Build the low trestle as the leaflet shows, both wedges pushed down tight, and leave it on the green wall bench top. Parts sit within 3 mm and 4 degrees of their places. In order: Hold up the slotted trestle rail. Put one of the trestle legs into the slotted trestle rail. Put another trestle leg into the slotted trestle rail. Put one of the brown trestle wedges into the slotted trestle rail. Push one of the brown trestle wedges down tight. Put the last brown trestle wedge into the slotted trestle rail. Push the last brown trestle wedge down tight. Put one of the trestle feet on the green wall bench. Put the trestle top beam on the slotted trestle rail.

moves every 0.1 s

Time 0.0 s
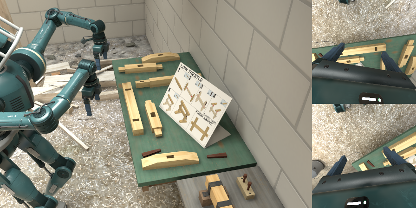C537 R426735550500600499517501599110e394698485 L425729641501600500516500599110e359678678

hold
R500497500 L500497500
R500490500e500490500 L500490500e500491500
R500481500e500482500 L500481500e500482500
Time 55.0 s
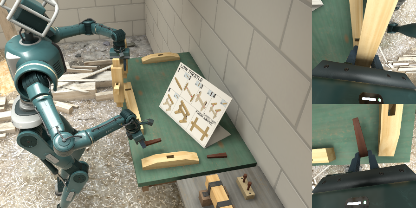C537 R483783541529594516533506406024e405735490 L448752663500600500400500495036e397709714

R501461536515516513500 L511506543500484500500
R502467543518519515500 L511506544500483500500
R502469543518520515500 L511506544500483500500
R501469543518520515500 L511505543500483499500
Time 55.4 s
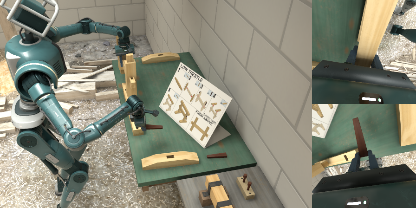C537 R484769558516593534502534406024e414737498 L453755682499600500404499471036e391710719

R501469543519520515500 L511505543499484499500e490499508
R502468543519520515500 L511505544499484499500e491498507
R503469543518519515500e515508527 L512506544500484500500e494498504
R504469543518519515500 L511506543500483500500e497500502
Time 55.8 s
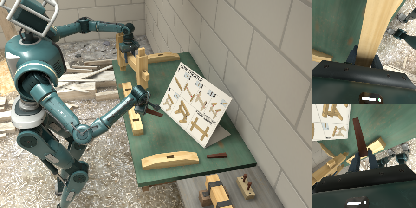C537 R486756576509583554468554422024e421740509 L458759700499600500414499449036e387710722

R504470543518520515500 L511506541500484499500e499500501
R503472542518520515500 L510508536500486499500e499500500
R503474542519520515500 L507512529500489499500
R505477542519520515500 L505515516500494499500
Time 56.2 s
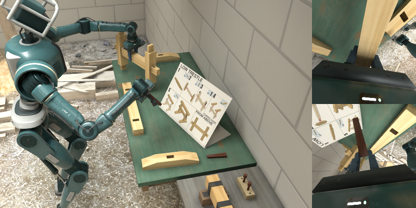C537 R488745593511568572436561452024e425743519 L461765715499600500426499433036e387711722

R505479542518520515500 L502517506500498499500
R505481541518520515500 L501514500
R505483540518521515500 L500511500
R505486540518521515500 L500504499
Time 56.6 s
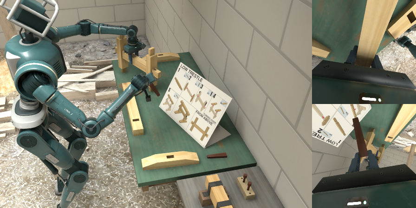C537 R490737611521551583415552490024e425748529 L462770715500600500426500433036e387713721

R506488540518520515500
R507490541518520515500
R507492540518520515500e487518536
R506493539518521515500
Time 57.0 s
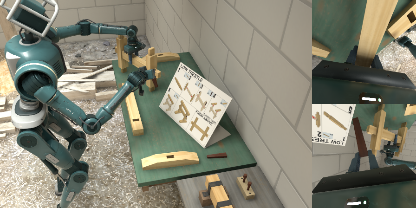C537 R493733627537534587409531526024e422754543 L462770715500600500426500433036e387714721

R507493539518521515500
R507493539518520515500
R507493539518520515500
R507494538518521515500e475504557
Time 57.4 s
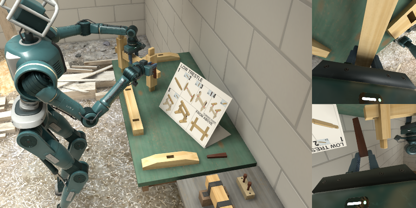C537 R496730643555521581417501556024e415759561 L462770715500600500426500433036e387714721

R505496539517520514500e475500554
R500505542513515511500e482497538
R494514544508510507500e490496523
R492518537504505504500e496497511
